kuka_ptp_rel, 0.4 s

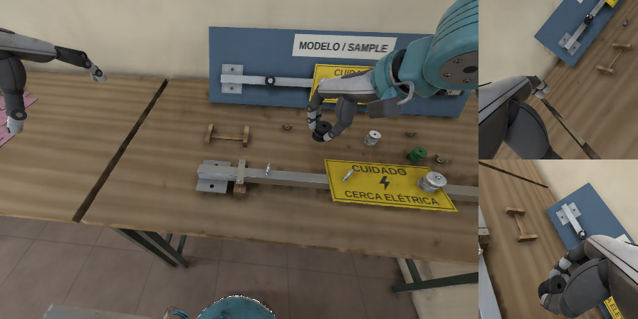R joints 92 47 -62 124 70 -84 43, 485 -129 149, 1 0 -100, 86 51 1, 23, tips 15 27 124, 21 64 125, 4 66 125. L joints 134 86 -92 125 94 -80 27, 432 341 212, -1 0 -100, -97 26 1, 96, tips 15 33 110, 21 -126 110, 4 -126 112. Torso joints 225. Base. Head 6 51. Camera 178 8 413, 62 6 -78, 10 -99 0

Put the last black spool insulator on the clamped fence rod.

R: PTP_REL {A1 1.60, A2 -11.98, A3 -4.27, A4 3.11, A5 -1.62, A6 0.38, A7 3.29}
R: GRIP(8.0)
L: PTP_REL {A1 0.18, A2 -0.09, A3 0.15, A4 -0.05, A5 0.14, A6 -0.21, A7 0.06}
SET_torso({t1 -1.2})
